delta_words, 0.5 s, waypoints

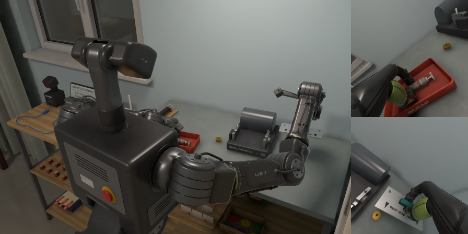R 440 682 1020, 1 100 0, 46 0 89, 8, tips 15 35 124, 25 57 126, 9 58 125, -10 40 60, -19 35 60. L -56 786 1136, 9 98 19, -39 21 -90, 24, tips 13 -27 124, 25 -65 126, 6 -67 125, -10 -43 56, -22 -42 51. Base. Camera 814, -3 51 86, 100 6 0

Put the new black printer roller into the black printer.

R up 1 near 1 close 8t503529487i497486495m497485492r500500499l501501500 L left 12 up 72 away 47 tipnear 7 ccw 18 tipleft 1 open 18t502509500i499490500m500492500r500502508l501502506 B500500500
